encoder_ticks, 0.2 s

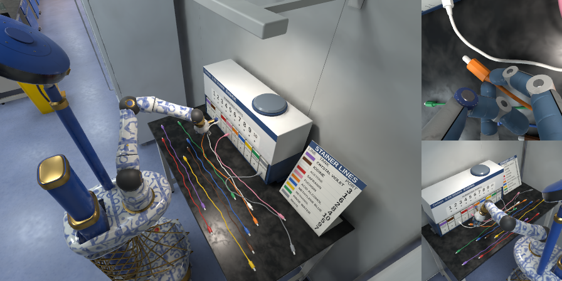R joints -72 52 -75 109 -92 -62 -88, 553 234 916, 33 37 -87, -58 -65 -49, 14, tips 0 28 101, 9 1 143, -8 0 144. Torso joints 481. Base. Camera 114 -739 1892, 31 64 -70, 88 -47 -3
1234,2640,1190,3287,1003,1344,1052,14,0,28,101,9,1,143,-8,0,144,481,0,0,2048

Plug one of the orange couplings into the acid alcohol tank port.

1228,2645,1163,3312,1005,1373,1115,11,0,28,100,-6,-1,135,6,0,137,482,0,0,2048
